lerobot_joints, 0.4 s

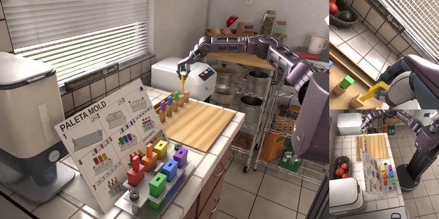R joints 114 66 -119 76 85 -52 28, 570 -443 182, 0 1 -100, 97 -25 0, 7, tips 12 28 104, 20 47 106, 5 49 105, -8 34 53, -18 33 48. Torso joints 727. Base. Camera 353 724 643, 22 -85 -48, -96 -27 3
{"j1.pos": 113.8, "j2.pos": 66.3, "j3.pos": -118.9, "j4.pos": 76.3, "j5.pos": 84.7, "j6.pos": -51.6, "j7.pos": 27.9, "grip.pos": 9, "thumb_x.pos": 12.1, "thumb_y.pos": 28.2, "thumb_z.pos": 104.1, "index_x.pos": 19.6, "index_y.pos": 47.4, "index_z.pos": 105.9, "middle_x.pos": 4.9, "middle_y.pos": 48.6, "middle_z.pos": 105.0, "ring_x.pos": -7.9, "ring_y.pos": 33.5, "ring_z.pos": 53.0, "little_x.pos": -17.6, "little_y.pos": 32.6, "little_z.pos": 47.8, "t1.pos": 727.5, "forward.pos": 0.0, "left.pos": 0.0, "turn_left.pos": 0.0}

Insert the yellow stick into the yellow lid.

{"j1.pos": 117.6, "j2.pos": 65.8, "j3.pos": -117.1, "j4.pos": 95.4, "j5.pos": 74.3, "j6.pos": -60.3, "j7.pos": 48.2, "grip.pos": 0, "thumb_x.pos": 14.3, "thumb_y.pos": 44.5, "thumb_z.pos": 98.5, "index_x.pos": 18.1, "index_y.pos": 38.2, "index_z.pos": 101.8, "middle_x.pos": 4.5, "middle_y.pos": 42.5, "middle_z.pos": 102.3, "ring_x.pos": -7.9, "ring_y.pos": 33.5, "ring_z.pos": 51.1, "little_x.pos": -17.1, "little_y.pos": 32.7, "little_z.pos": 44.9, "t1.pos": 727.5, "forward.pos": 0.1, "left.pos": 0.1, "turn_left.pos": 0.0}
